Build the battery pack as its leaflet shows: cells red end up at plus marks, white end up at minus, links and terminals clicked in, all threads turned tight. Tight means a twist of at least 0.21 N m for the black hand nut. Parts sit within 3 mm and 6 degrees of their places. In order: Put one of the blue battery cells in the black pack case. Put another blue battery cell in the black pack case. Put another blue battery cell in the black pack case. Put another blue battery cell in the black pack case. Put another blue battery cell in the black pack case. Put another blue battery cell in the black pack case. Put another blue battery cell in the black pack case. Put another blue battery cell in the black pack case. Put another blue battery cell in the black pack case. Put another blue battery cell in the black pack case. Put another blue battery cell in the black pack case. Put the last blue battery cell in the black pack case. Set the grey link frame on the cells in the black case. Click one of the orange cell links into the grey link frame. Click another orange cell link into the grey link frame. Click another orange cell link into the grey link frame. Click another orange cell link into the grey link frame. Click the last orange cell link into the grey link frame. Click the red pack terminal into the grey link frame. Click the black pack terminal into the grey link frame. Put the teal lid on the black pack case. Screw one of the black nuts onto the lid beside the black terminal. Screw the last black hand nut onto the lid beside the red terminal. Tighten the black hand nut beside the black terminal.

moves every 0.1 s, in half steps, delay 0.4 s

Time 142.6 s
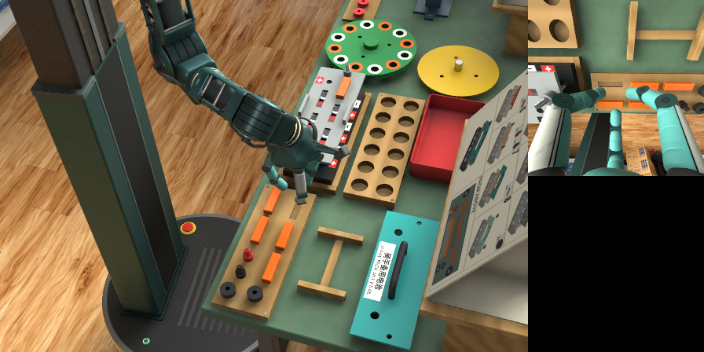C547 R494755474500600501424501435036t500473653i523513653m477513653e445703516

R498508493
hold
hold
hold
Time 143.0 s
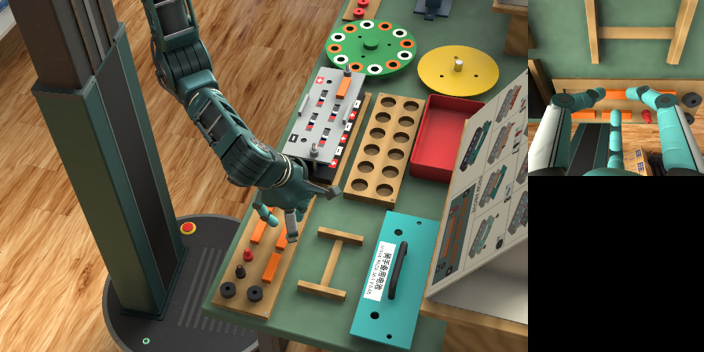C547 R490763461500600501424501435036t500473653i523513653m477513653e447701508

R499510502
R499522502
R499528502498502501500
R500526500
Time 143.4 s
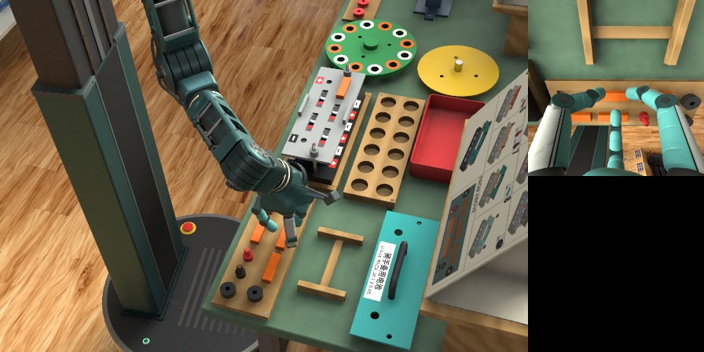C547 R489764460500600501424500435036t500473653i523513653m477513653e447701507

R499516502
R500506500
hold
Rt500503500i497499500m503499500
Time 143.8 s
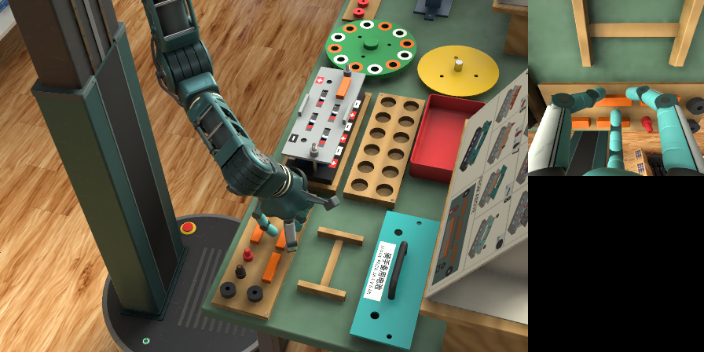C547 R489769460500600500423499436036t500473653i523513653m477513653e447701507

Rt500505500i496497500m504497500
hold
Rt500505500i495497500m504497500
Rt500505500i495497500m504497500
Rt500501499i499499499m502499499
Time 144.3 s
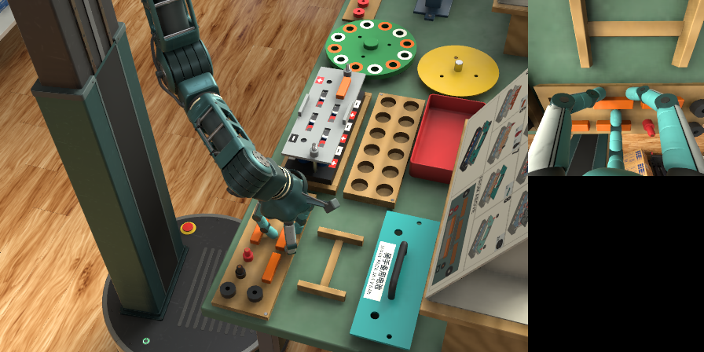C547 R489770460500600500423499436036t500474653i523513653m477513652e447701507

R500502500t500503498i495497497m506497497
Rt500506497i492495495m510494495
R500498500t500508497i490494495m511493495
R502480501
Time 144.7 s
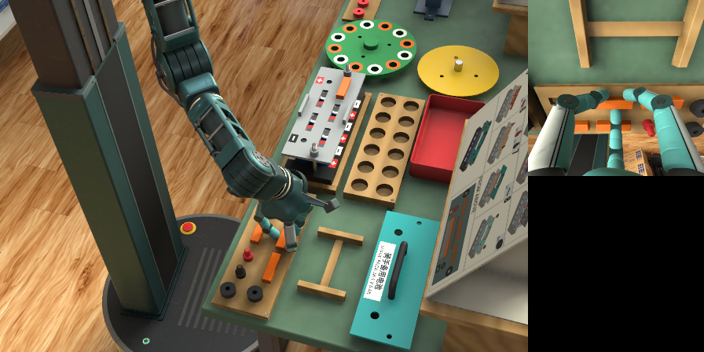C547 R489770460500600500423499436026t500479653i518510653m481511653e447701507

R503462503
R507450519
R515446537
R525444559502500501500
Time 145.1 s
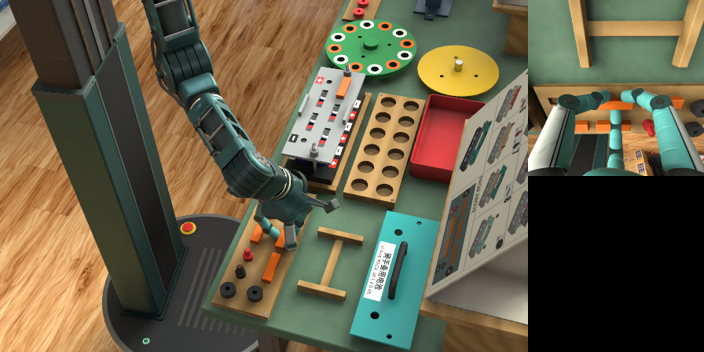C547 R489770460499600500423499436021t500482651i515508651m481511652e447701507

R531442573
R534440578
R534440580502500501500
R535444582
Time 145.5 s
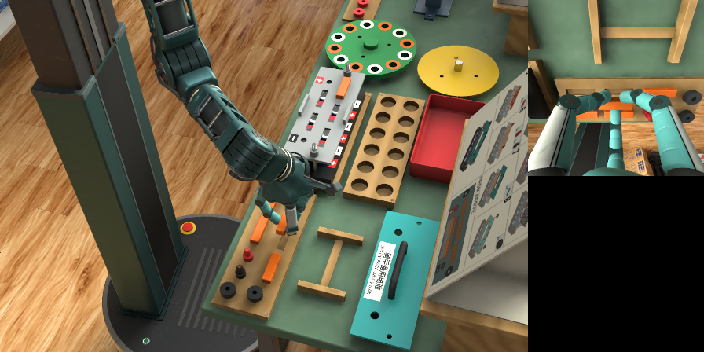C547 R491760464500600499423499436020t500483651i514508650m481511652e446702511

R537450583502500501500
R538466587
R539482592502500501500
R540500596504500501500
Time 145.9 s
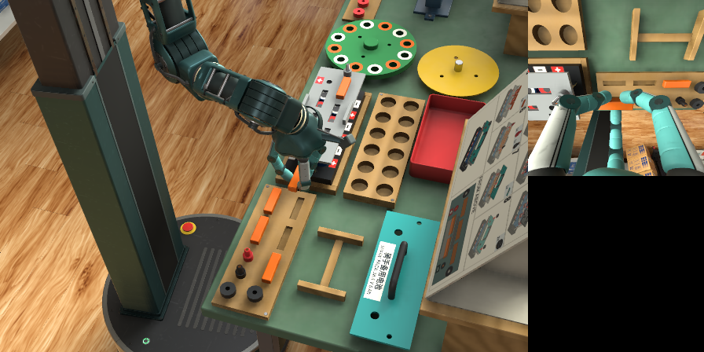C547 R498747480499600500423499436020t500483651i514508650m481511652e444703519

R542512595
R543520593502500501500
R539526590502500501500
R533526576
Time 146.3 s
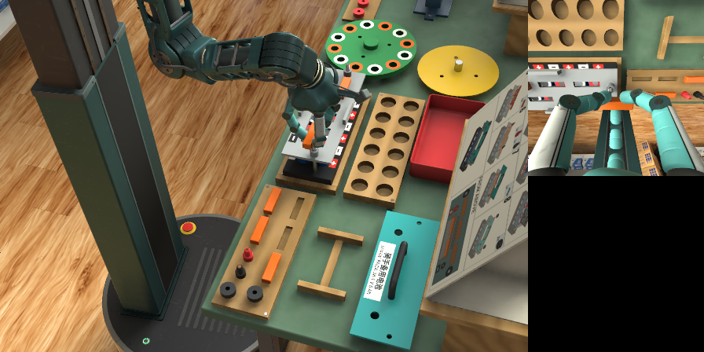C547 R507739502498600500423498436020t500483651i514508650m481511652e442703524

R524526555
R514530531
R505534512
R502522501
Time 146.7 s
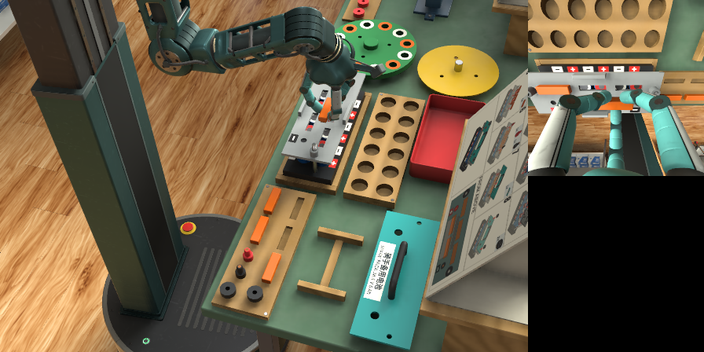C547 R515743520496600501423498436020t500483651i514508650m481511652e442703525

R501508498
hold
hold
R498500499504498501500
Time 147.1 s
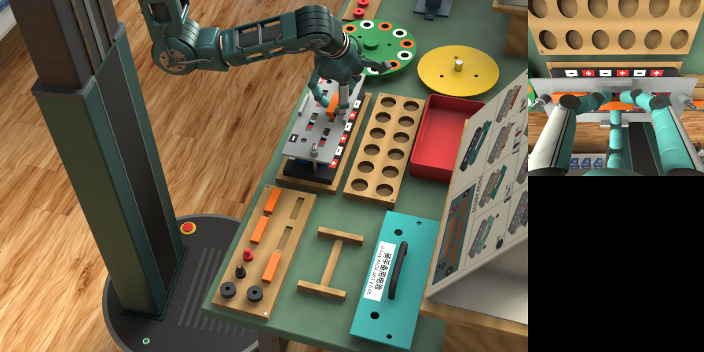C547 R518749528497600501423498436020t500483651i514508650m481511652e442703526

R499502498508496500500
R501504498
R500504500
R500504500
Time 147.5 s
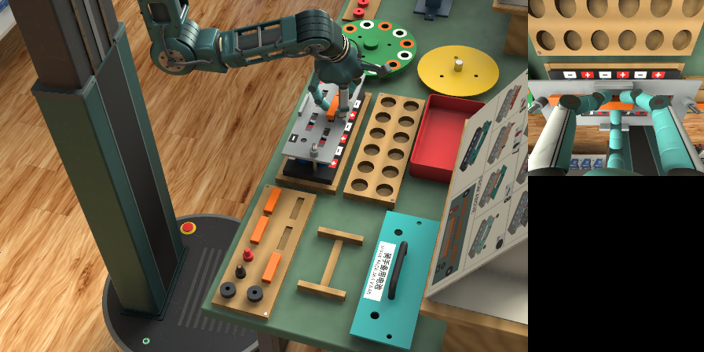C547 R518750528497600502423499436020t500483651i514508650m481511652e442703526

R498506499
R500506500
R500506500
R500504500
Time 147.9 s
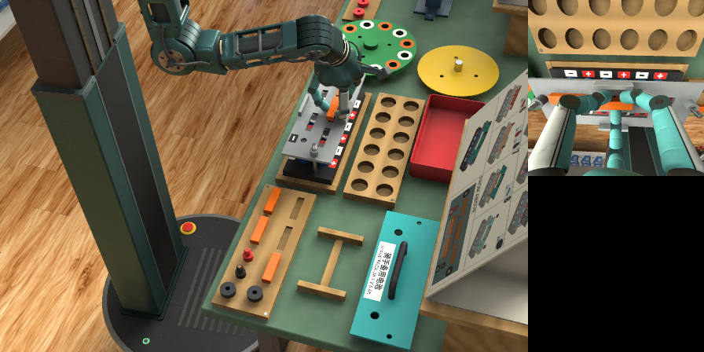C547 R518751528497600505425501434020t500483651i514508650m481511652e442703525

R500504500
hold
hold
R500500500
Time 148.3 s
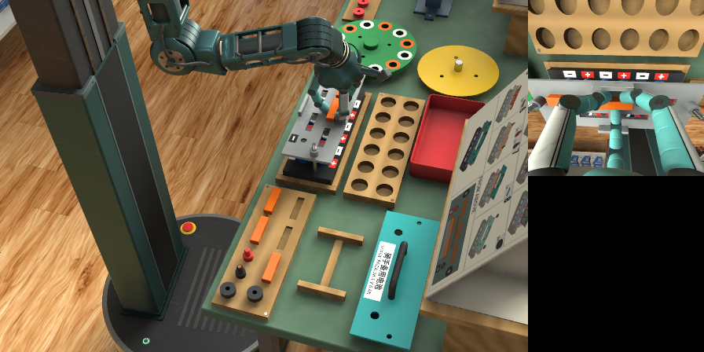C547 R518752528497600505425501434020t500483651i513508650m481511652e442703525

hold
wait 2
Rt500504498
Rt500502499i497498499m509495496
Rt500497500i503501500m503498498
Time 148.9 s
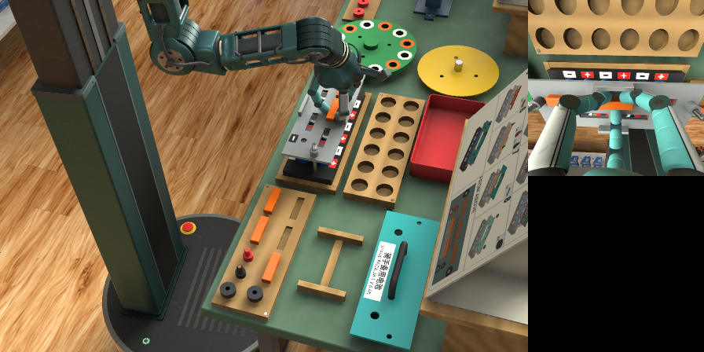C547 R518752528497600505424501434020t500483651i513508650m481511652e442703525

Rt500492501i508504502m498501500
Rt500492501i509505502m497502500
Rt500493502i510506503
Ri510506503
R503496497t500497501i510506503
R501490496i510506503
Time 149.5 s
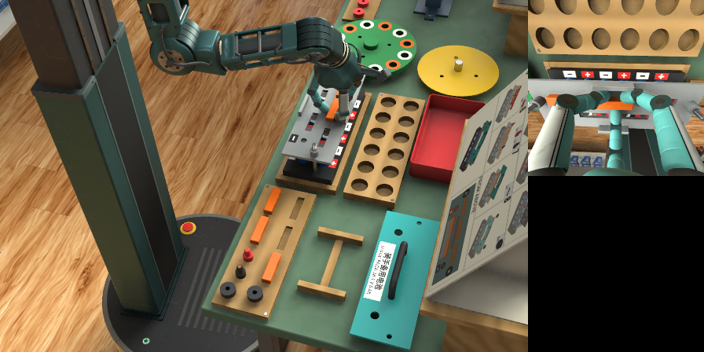C547 R518752528497600505424501434025t500478651i515509650m480512652e442703525

R501484498t500500499i509505503
R498482501t500501500
R489484509496500499500
R481492515491502495500t500501500i498499500
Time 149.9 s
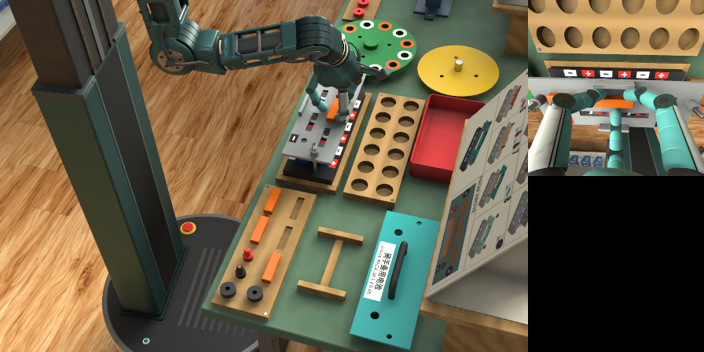C547 R518752528497600505425501434034t500473653i520512651m478513653e442703525

R481500516491502493500i495497499
R487508509
R495514505i496498499
R498518501
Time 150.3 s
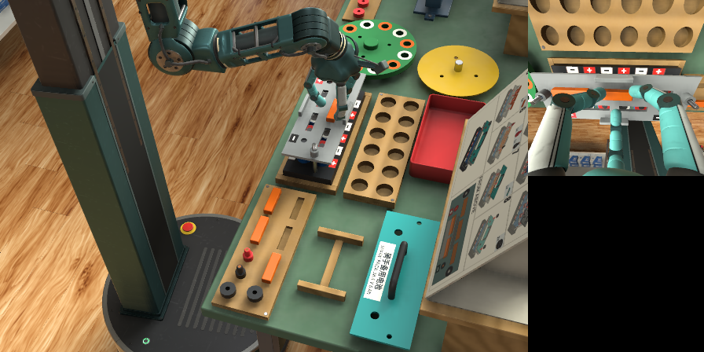C547 R516748529498600503424500435039t500474653i528516654m478513653e441703526

R500520500
R499524502
R499524502
R499524502501500504500t500501500i498499500m503498499
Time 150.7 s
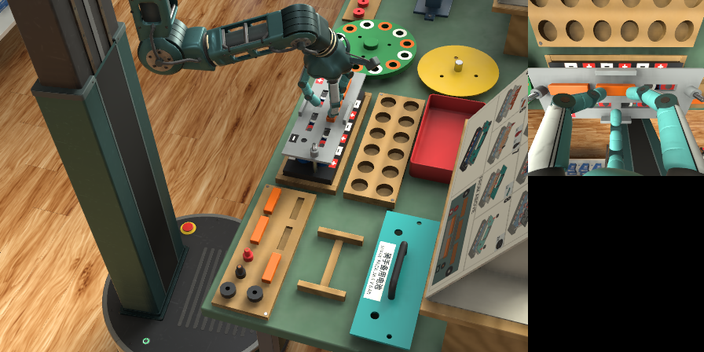C547 R514749531501600500424500435035t500475652i523513653m478513653e436703526

R499516502t500504499i494497498m507496497
R498504501t500506498i491495497m510494496
R496494499t500505499i493496498m506497498
R494482492t500500501i500500501m498501501
